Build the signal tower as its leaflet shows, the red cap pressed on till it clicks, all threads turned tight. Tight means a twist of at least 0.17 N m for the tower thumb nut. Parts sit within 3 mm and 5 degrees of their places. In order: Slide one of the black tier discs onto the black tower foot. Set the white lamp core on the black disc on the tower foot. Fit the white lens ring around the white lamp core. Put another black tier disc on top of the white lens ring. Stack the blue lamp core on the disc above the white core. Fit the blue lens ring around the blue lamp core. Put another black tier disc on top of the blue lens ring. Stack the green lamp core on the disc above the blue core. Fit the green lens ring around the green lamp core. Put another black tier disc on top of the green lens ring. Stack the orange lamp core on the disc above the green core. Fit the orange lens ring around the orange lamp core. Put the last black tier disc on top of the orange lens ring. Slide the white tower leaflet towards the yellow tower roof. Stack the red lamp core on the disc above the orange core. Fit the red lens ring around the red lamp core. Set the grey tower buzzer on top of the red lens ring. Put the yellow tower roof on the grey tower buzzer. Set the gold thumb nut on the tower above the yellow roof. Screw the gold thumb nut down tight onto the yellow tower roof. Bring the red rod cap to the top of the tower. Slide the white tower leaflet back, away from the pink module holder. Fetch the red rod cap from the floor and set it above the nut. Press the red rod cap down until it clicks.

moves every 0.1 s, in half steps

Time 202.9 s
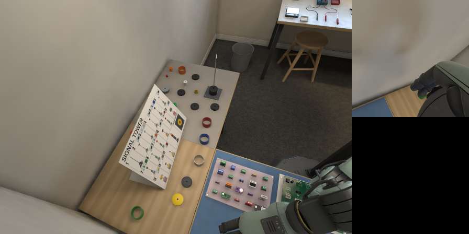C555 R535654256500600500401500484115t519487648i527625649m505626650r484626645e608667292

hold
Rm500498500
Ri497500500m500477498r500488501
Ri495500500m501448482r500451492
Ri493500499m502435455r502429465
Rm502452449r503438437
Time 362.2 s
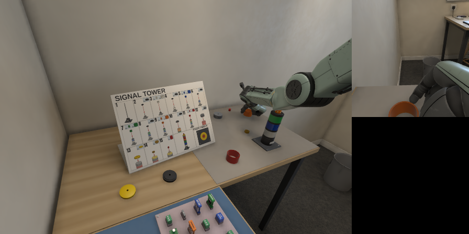C530 R620623488494581559600500510041t519514649i519597650m508553589r487548580e600544370

R500508512t500501500i500499500m500499500r500501500
R500506507i500498500
Rt500500499i500502500m500500501r500500501
Ri500501500
Rt500501500
Rt500501500i500499500
R498500499t500504500i500495500
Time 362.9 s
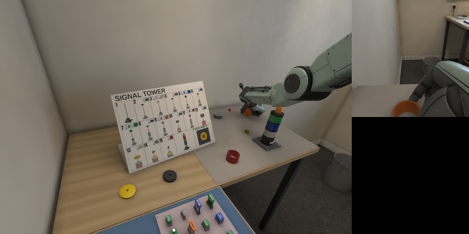C530 R620624489494581558600500510038t519517649i520595650m508553589r487548580e599540374

Rt500505500
Ri500495500
R499500502t500504500i500495500
Rt500504500i500495500
Rt500502500i500497500
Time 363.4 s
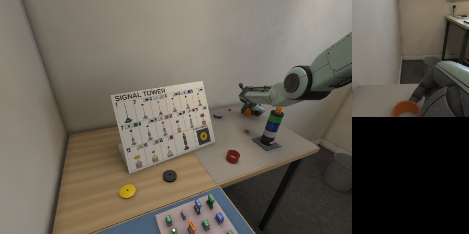C530 R620624489494581559600500510031t519521649i520589650m508553589r487548580e599540374

R501494498t501506499i501494499m500500497r500500498
R501484498t501510498i501491498m500499496r500500496
R501468496
R498454492t501511499i501489499m500500496r500500496
R498448484i501489499m500500496r500500497
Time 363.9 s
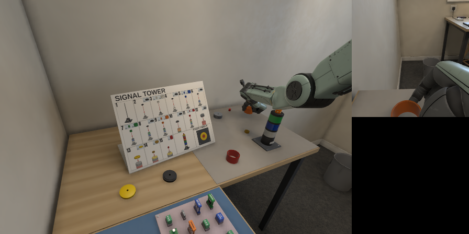C530 R620618488494581558600500510029t519522648i520589650m508552585r487548575e600545368

R499444476m500500496r500500497
R499444468m500500496r500501497
R498442463
R498438456m500500496r500501497
R497434450
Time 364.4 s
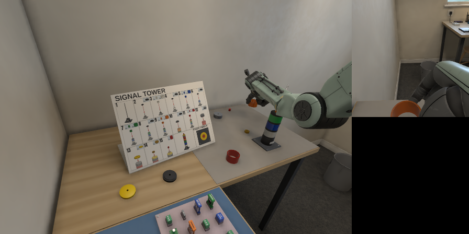C530 R619602479494581558600500510029t519522649i519588650m508552579r487549571e601554353

R497430443m500501497r500501497
R498426437
R499424432
R499424432m500501499r499502499
R499422432
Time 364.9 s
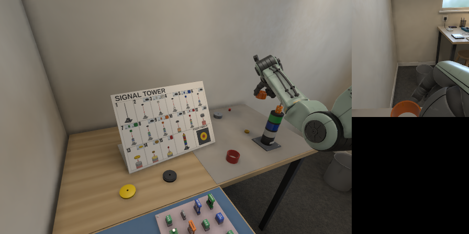C530 R618581461494581559600500510029t519522649i519588650m508553576r487551568e601560339

R500420431
R500422431
R500422431
R500422431
R501426429
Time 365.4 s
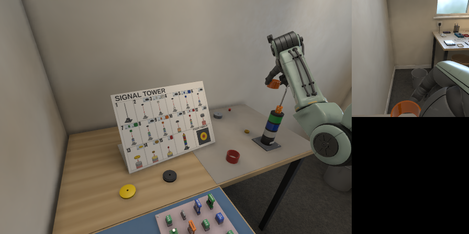C530 R618559442494581559599500510030t519522649i519588650m508554576r486552567e602562330

R498432422
R496440418
R495454420
R493472426
R493498448
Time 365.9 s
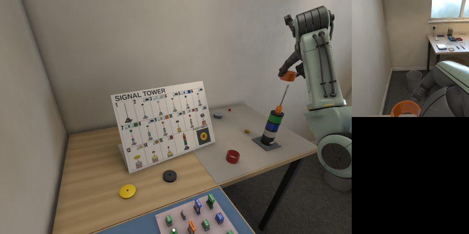C530 R617545420494581559599500510030t519522649i519588650m508554576r486552567e602564322

R497516472
R499516490
hold
hold
hold
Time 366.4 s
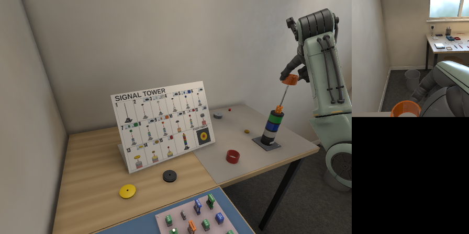C530 R616547416494581559600500510030t519522649i519588650m508554576r486552567e603565317

R500536500
R503572499
R504594498
R501598498
R501590498502500501500
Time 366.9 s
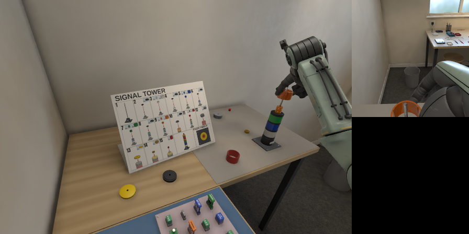C530 R617566416494581558600500510030t519522649i519588650m508554576r486552567e606565304

R500576500
R500558500
R501540498
R501524498
R500516500
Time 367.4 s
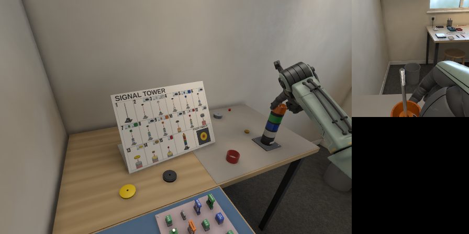C530 R617580416494581559600500510030t519522649i519588650m508554576r486552567e607565297

R500510500
R500508500
Rt500510498
hold
hold
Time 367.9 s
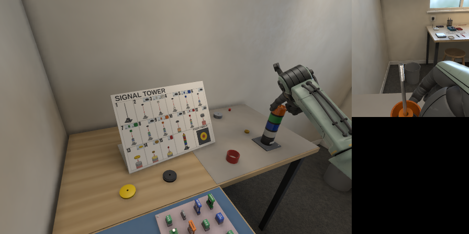C530 R617582416494580559600500510030t520522648i520588650m508554576r486552567e607565296

hold
Rt499509499i501492499
Rt499500501i500503501m500500502r500499501
Rt499486503i500516502m500499506r501498503
Rt500473501i500531499m500501508r501497508
Rt501469498i500532497m500499511r501498509
Rt501478497m500499509r500498508
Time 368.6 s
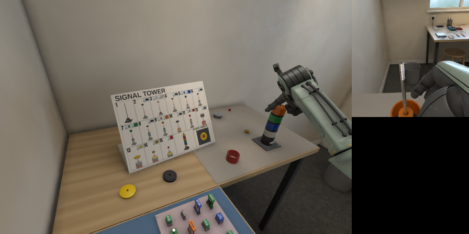C530 R617582416494581559600500510068t519499650i520617650m508554584r487549575e607565296

Rt500488497r500499505
hold
hold
R490488479500504500500t500505501i500497501
R478476457498506499500t500509501i500494501
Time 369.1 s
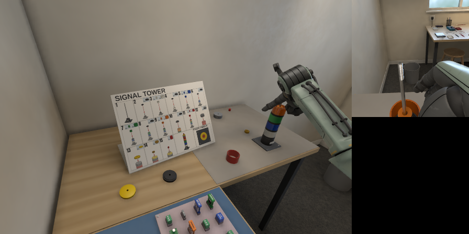C530 R616581415495581559600500508082t519488648i520624649m508552590r487548579e608565295

R456480447496510499500t500511501i500491501
R435494446493512500500t500511500i500490500
R419508452491508499500t500511500i500490500
R409518457490502501500t500511500i500489500
R405528462490492501500t500509499i500489500
